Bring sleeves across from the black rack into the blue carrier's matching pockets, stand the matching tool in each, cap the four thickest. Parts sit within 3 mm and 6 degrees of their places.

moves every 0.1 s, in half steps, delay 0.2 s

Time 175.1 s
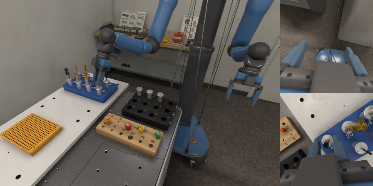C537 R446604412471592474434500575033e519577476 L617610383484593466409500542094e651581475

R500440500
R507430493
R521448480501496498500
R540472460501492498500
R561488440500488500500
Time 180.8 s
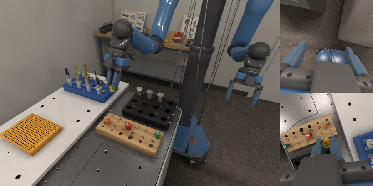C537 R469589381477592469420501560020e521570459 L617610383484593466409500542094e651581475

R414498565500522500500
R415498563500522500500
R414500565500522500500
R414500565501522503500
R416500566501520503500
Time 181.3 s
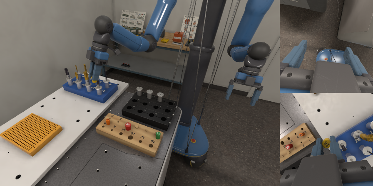C537 R445589399472593475434501575020e513570464 L618610383484593466409500542094e651581475

R416498566500520500500
R415498563500518500500
R415500563500516500500
R414500565500516500500
R416500566502514501500
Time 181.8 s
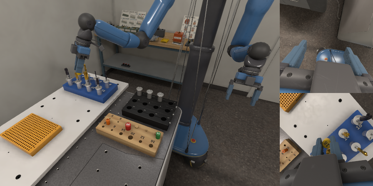C537 R421589417467592480449501586020e502566469 L618610383484593466409500542094e651581475

R418502562501512503500
R433504551499508502500
R452506537500506500500
R475504519
R494500505
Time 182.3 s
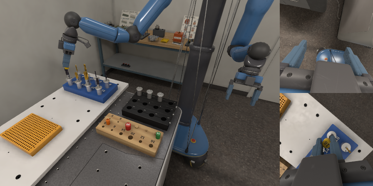C537 R400590433465592484459501591020e490560474 L617610383484593466409500542094e651581475

hold
hold
hold
hold
R500506500
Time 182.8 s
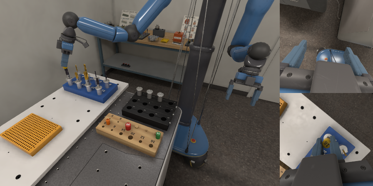C537 R398590434465592484460500592020e489558474 L618610383484593466409500542094e651581475

R503510499
R503508499
hold
hold
hold
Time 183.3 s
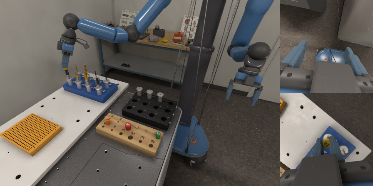C537 R398592434465592484460500592020e489559475 L617610383484593466409500542094e651581475

R500514500
R499526502
R500526500
R500518500
R500508500
hold
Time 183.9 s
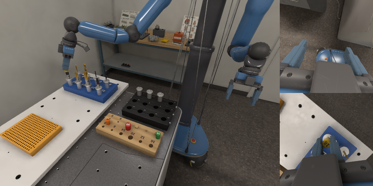C537 R398596434465593484460500592020e490560475 L617610383484593466409500542094e651581475

hold
hold
hold
R500500500500500500511
hold
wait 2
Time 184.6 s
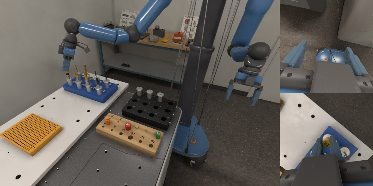C537 R398597434465592484460500592020e490560475 L618610383484593466409500542094e651581475

R500500500
hold
R500484500
R500458500
R509448494500498500500
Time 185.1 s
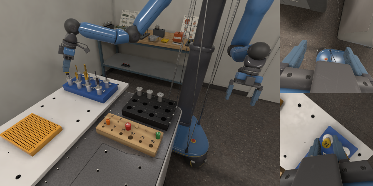C537 R398597434465592484460500592031e490560475 L617610383484593466409500542094e651581475

R523462484500496500500
R546478469500492500500
R570488451500490500500
R584494439500488500500
R589498435500484500500
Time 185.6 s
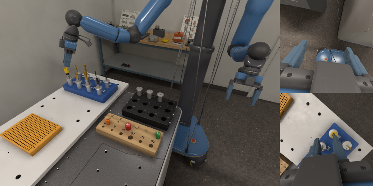C537 R405588429466592483456500590031e491560473 L617610383484593466409500542094e651581475

R590498436500482500500
R589500438501482498500
R589500438501482498500
R590500436500480500500
R590500436498480499500
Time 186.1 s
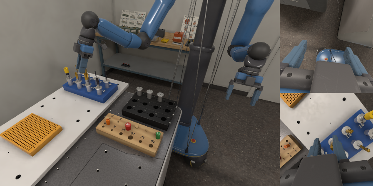C537 R430587411468592478442500582031e504567469 L618610383484593466409500542094e651581475

R589500435498478499500
R590500436500478500500
R590500436500478500500
R589500438501476498500
R589500438499476497500
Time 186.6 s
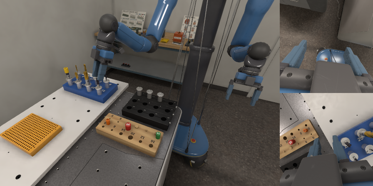C537 R455587394473592472427499569031e515571464 L618610383484593466409500542094e651581475

R590498436498478499500
R590500436500478500500
R590500436500478500500
R590500436498478499500
R589504438498478499500
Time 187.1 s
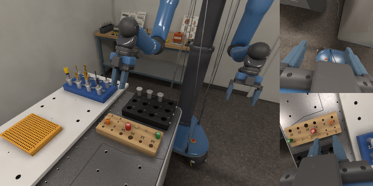C537 R480587376480592467414500551031e524571458 L617610383484593466409500542094e651581475

R589512438500478500500
R585522440500480500500
R583534443498482499500
R575552447498482499500
R565570455500484500500
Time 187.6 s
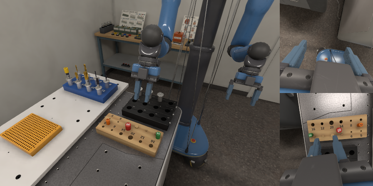C537 R504591359487592464406500533031e532568451 L618610383484593466409500542094e651581475

R551584465500486500500
R537594475498486499500
R522592486498488499500
R509576494
R503550499498498499500
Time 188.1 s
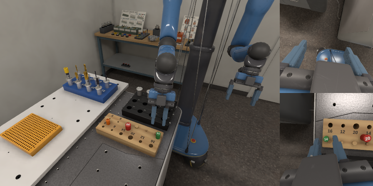C537 R519613348493592463402500519031e537568449 L618610383484593466409500542094e651581475

R499522502
hold
hold
hold
R500516500
R502532501
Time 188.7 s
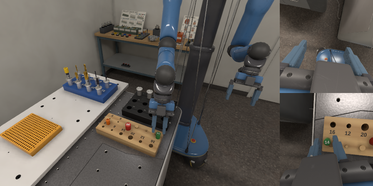C537 R520622348494592462402500517031e538568449 L618610383484593466409500542094e651581475

R502530501
R500520500
R500510500
hold
hold
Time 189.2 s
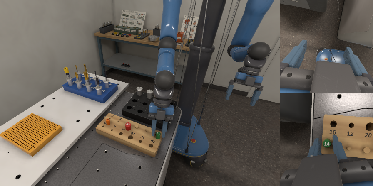C537 R520628348494592462402500518031e538568449 L617610383484593466409500542094e651581475

R502500501500500500469
hold
R500500500
hold
hold
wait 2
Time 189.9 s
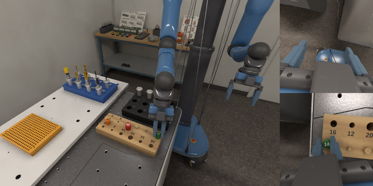C537 R520628348494592462402500518019e538568449 L618610383484593466409500542094e651581475

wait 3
R499456502500502500500
R495412504500504500500
R490394508502508501500
R481394514502512501500
R470398523500516500500
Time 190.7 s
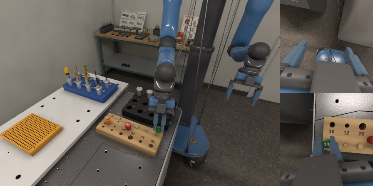C537 R520616349493592462402500520018e538568450 L617610383484593466409500542094e651581475

R457404531500516500500
R443420541501516498500
R431434550501520498500
R421454557502520501500
R415470563502520501500
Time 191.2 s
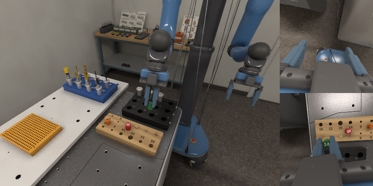C537 R508591357488592463406501534018e534568449 L618610383484593466409500542094e651581475

R410484567500522500500
R410492567500524500500
R410498567502522501500
R410500567502522501500
R411500565500524500500
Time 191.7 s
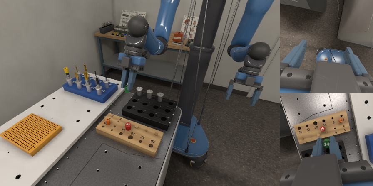C537 R485585374480592467415501552018e527570456 L617610383484593466409500542094e651581475

R411500565500524500500
R410500567502522501500
R410498567502522501500
R411498565500520500500
R411500565500520500500
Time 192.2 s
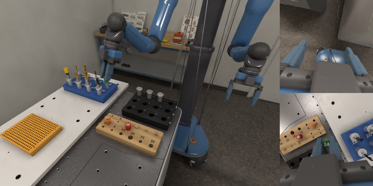C537 R460585393474592472428500569018e519571463 L618610383484593466409500542094e651581475

R413500566499520502500
R413498566501518503500
R413498566502518501500
R411500565500516500500
R411508565500514500500
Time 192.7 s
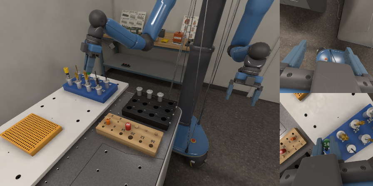C537 R435585411469592477441500581018e509570468 L617610383484593466409500542094e651581475

R418518562502512501500
R440532544501510503500
R466540525499506502500
R488526511
R499508502
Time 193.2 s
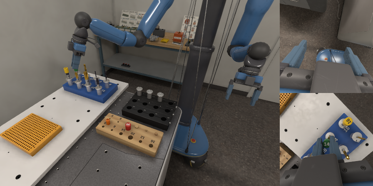C537 R415591426467592481451500587018e499566473 L617610383484593466409500542094e651581475

hold
hold
hold
hold
R497500501
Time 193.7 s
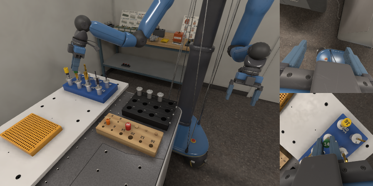C537 R414593427466592481452500588018e499566474 L618610383484593466409500542094e651581475

hold
R498504499
R498510499
R498508499
hold
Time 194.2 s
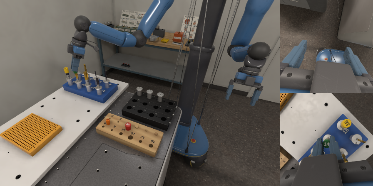C537 R413594426466592481452500588018e499566474 L618610383484593466409500542094e651581475

hold
R502514501
R502526501
R500526500
R500518500
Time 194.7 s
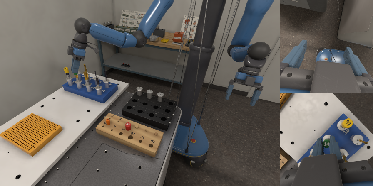C537 R413597426467592481452500588018e499567474 L617610383484593466409500542094e651581475

hold
hold
hold
hold
R498504499501500498519
hold
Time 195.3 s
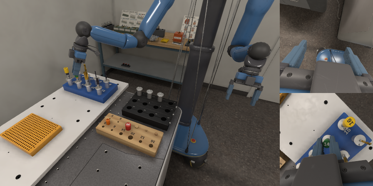C537 R413599426466592481452500588018e500567475 L618610383484593466409500542094e651581475

R500504500
hold
hold
hold
R500484500
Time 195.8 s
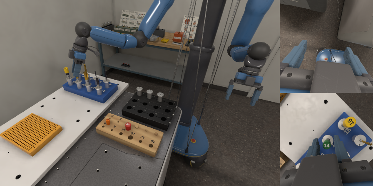C537 R413600426467593481452500588037e500567474 L617610383484593466409500542094e651581475

R500458500
R506448495499498502500
R520460485500496500500
R541476465500494500500
R560488444500490500500
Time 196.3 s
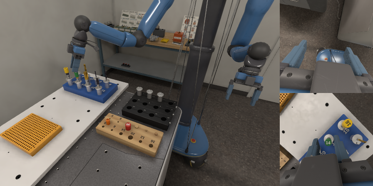C537 R414592425466592481451500587037e499566474 L617610383484593466409500542094e651581475

R575496433501486498500
R580496426500484500500
R580498426500482500500
R581500429500480500500
R581498429500480500500
